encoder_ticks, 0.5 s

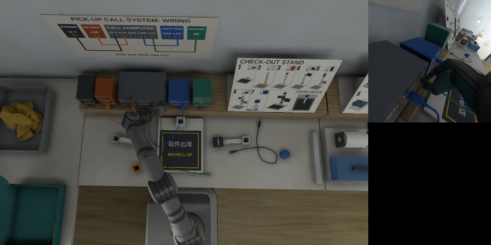R joints -26 45 4 70 -53 68 146, 613 142 140, 47 4 -88, 8 -100 0, 1, tips 11 32 103, 14 53 106, 5 38 52. Torso joints 521. Base. Camera 272 22 1314, 22 0 -98, 1 -100 0
1757,2563,2093,2845,1450,2816,3705,1,11,32,103,14,53,106,5,38,52,521,0,0,2048

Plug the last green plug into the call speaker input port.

1728,2458,2069,2974,1473,2885,3831,14,12,21,104,12,59,105,5,36,60,521,0,0,2048
